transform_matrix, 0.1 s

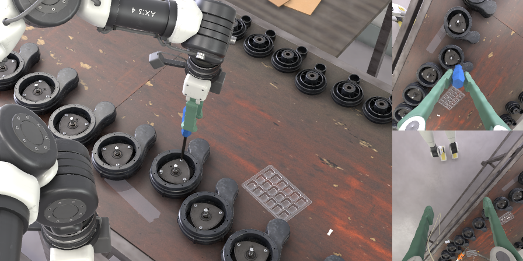R 424 85 406, 0 0 -100, 0 100 0, 124. L 635 559 197, -10 6 -99, 41 91 1, 23. Camera 503 -343 1241, 10 64 -77, 99 -12 3
right matrix: -1.000 0.002 0.003 0.424 0.002 1.000 0.003 0.085 -0.003 0.003 -1.000 0.406; gripper: 0.124
left matrix: -0.908 0.408 -0.099 0.635 0.404 0.913 0.059 0.559 0.114 0.014 -0.993 0.197; gripper: 0.023

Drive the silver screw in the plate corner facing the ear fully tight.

right matrix: -1.000 0.002 0.002 0.425 0.002 1.000 0.002 0.086 -0.002 0.002 -1.000 0.405
left matrix: -0.647 0.756 -0.096 0.633 0.754 0.654 0.063 0.560 0.111 -0.032 -0.993 0.192; gripper: 0.000
